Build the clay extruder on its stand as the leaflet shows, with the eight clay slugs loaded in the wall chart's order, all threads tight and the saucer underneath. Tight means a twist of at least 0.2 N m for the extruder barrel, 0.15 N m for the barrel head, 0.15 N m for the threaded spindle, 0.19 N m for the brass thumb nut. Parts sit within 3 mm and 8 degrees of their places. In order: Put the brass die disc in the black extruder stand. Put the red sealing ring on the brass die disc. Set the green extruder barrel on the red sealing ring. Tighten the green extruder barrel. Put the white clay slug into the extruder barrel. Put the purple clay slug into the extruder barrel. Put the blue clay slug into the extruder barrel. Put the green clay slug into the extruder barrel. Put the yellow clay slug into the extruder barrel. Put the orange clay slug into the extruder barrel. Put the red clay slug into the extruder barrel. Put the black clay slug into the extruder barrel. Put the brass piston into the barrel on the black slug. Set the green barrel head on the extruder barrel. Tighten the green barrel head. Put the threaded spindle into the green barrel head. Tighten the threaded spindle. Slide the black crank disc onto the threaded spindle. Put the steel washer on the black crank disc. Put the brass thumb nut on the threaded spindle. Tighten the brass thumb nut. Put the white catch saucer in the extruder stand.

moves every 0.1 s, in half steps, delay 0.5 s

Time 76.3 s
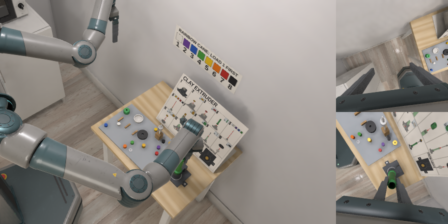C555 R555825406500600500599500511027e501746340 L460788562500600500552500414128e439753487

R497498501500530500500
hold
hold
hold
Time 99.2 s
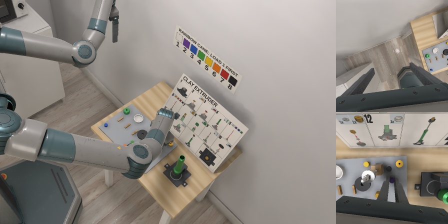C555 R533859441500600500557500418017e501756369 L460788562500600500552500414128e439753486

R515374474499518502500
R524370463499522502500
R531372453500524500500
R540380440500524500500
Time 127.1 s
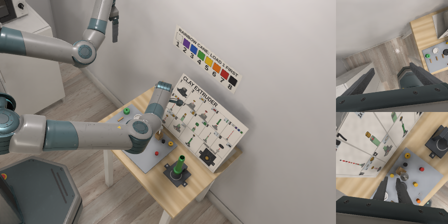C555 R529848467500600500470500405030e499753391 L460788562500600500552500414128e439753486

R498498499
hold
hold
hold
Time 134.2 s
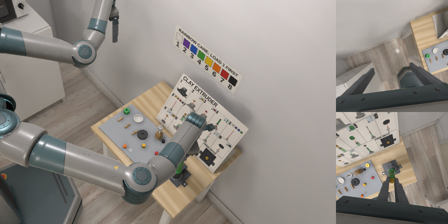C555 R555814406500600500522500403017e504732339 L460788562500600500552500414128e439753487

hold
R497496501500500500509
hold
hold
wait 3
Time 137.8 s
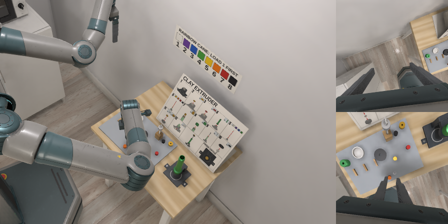C555 R493846438500600500521500402030e501754358 L460788562500600500552500414128e439753486

hold
hold
R497506501
R497516501
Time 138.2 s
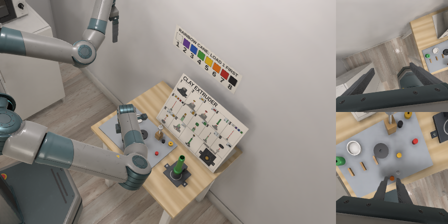C555 R491854439500600500521500402030e500758360 L460788562500600500552500414128e439753486

R497522501
R497522501
R497516501
R497510501
hold
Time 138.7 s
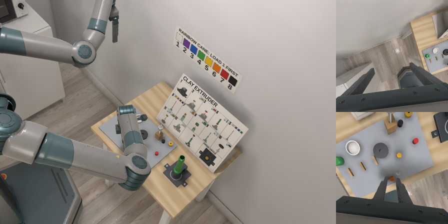C555 R491855439500600500521500402030e500758360 L460788562500600500552500414128e439753486

hold
hold
R498498499500500500484
hold
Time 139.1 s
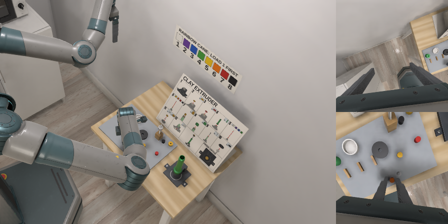C555 R491858439500600500521500402030e499760360 L460788562500600500552500414128e439753486

hold
R497498501
hold
hold
R498478499
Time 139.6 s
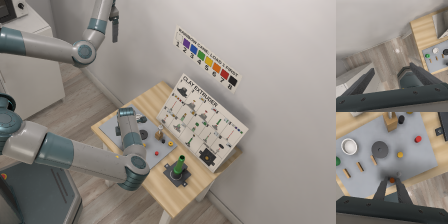C555 R491859439500600500521500402017e499760360 L460788562500600500552500414128e439753486

R501454498
R507422495
R515400492
R531382484
R546374476
R564374468
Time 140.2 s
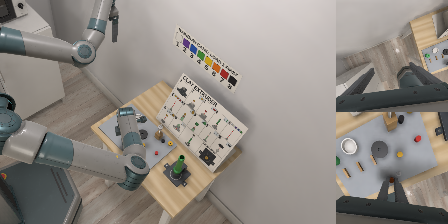C555 R491858439500600500521500402017e499760360 L460788562500600500552500414128e439753486

R575382460
R588392455
R595400450
R603410447
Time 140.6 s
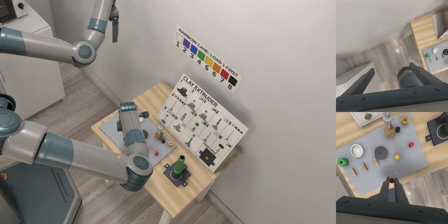C555 R494842438501600501521501402017e503750355 L460788562500600500552500414128e439753486

R610420444
R615428442498498499500e500450469
R619436440
R621448439
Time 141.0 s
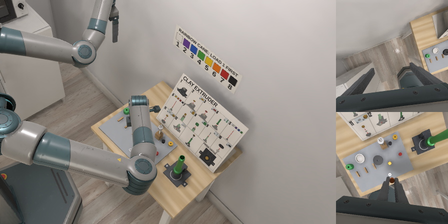C555 R506824432500600501521501402017e504739347 L460788562500600500552500414128e439753486

R622458437
R621472439
R613484441
R595502450
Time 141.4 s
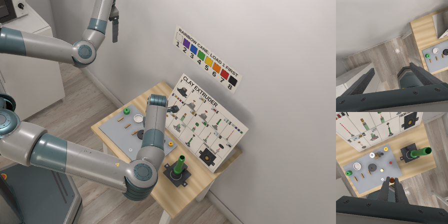C555 R524812423500600500522500402017e504731340 L460788562500600500552500414128e439753487

R576516461
R549524475
R527526487
R510518494
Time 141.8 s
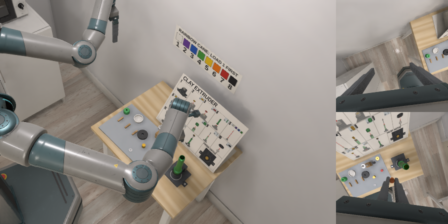C555 R542806415499600500522500403017e504728339 L460788562500600500552500414128e439753487

hold
hold
hold
hold
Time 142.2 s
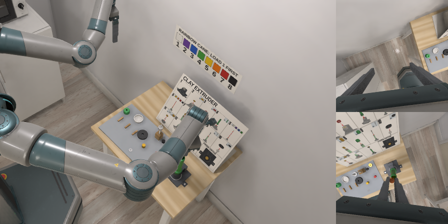C555 R556808407500600500522500403017e504729340 L460788562500600500552500414128e439753487

R496498500
R491500500
R489500499
R486502497
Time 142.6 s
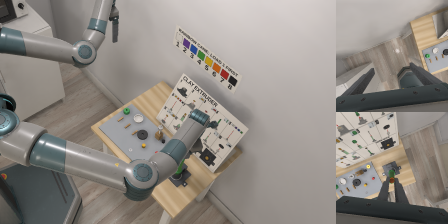C555 R557810407500600500522500403017e504730340 L460788562500600500552500414128e439753487

R486502497
R487504498
R489506499502500501500
R491506500
R493508501
R495508502
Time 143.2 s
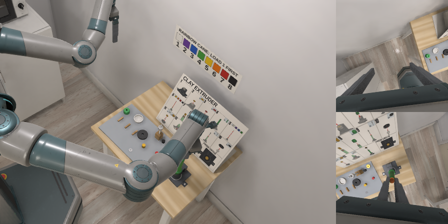C555 R556811406500600500522500403017e504730339 L460788562500600500552500414128e439753487

R495510502
R496512500
R496510500
hold
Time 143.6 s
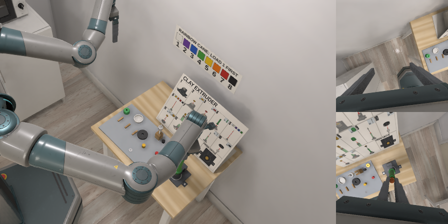C555 R555812406500600500522500403017e504731338 L460788562500600500552500414128e439753487

R497500501
hold
hold
R497498501500500500510
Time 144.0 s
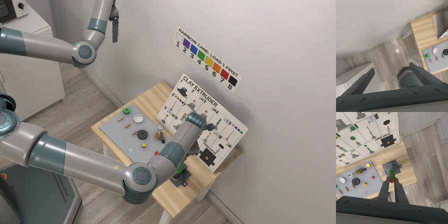C555 R555814406500600500522500403017e504732339 L460788562500600500552500414128e439753487

R497498501500500500509
hold
hold
hold
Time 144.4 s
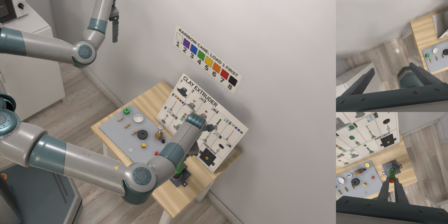C555 R555815406500600500522500403017e504732339 L460788562500600500552500414128e439753487

hold
R489480508498500499504
R479466519
R460464543
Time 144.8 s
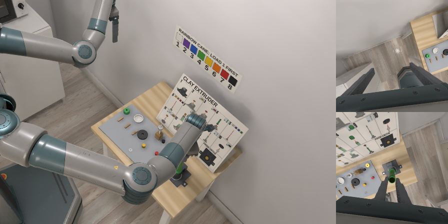C555 R555815406500600500522501403026e504732339 L460788562500600500552500414128e439753487

R440480564
R424510582
R417540588
R420572585e507536557
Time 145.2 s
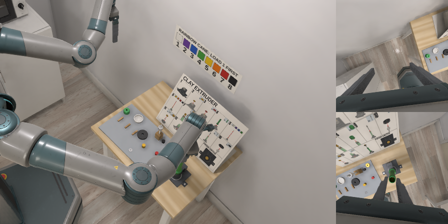C555 R554814407500600500522500403030e504732339 L460788562500600500552500414128e439753487

R428594575502502501500
R441612562
R452624550
R463626537
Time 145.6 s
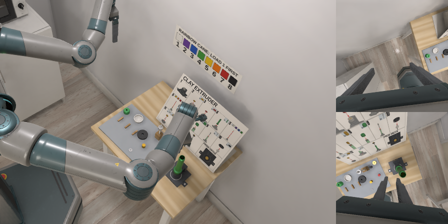C555 R544813418500600500522500403030e505732343 L460788562500600500552500414128e439753487

R473622527
R483606516
R488590510
R494566504
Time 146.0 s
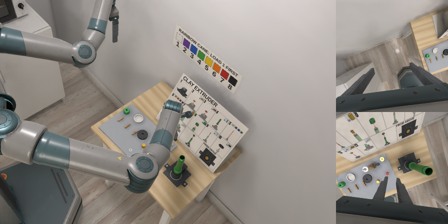C555 R535827428500600500522500402030e505737349 L460788562500600500552500414128e439753487

R495546502
R496524500
R497510501
hold
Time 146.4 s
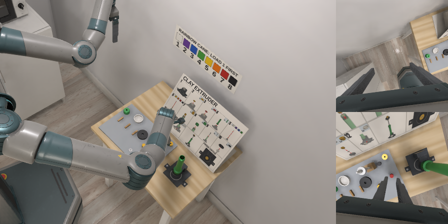C555 R531846432499600500521500402030e503748356 L460788562500600500552500414128e439753486

hold
hold
R498506499
R498514499498502499500
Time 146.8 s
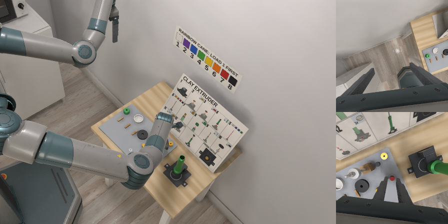C555 R531854432500600500521500402030e502753359 L460788562500600500552500414128e439753486

R498520499
R497520501
R497516501
R497510501
hold
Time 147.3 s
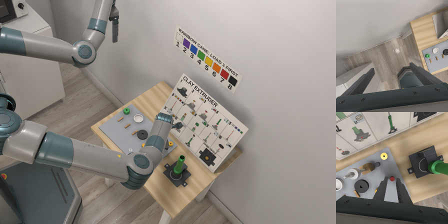C555 R531855432500600500521500402030e502754359 L460788562500600500552500414128e439753486

hold
hold
R498498499500500500484
hold
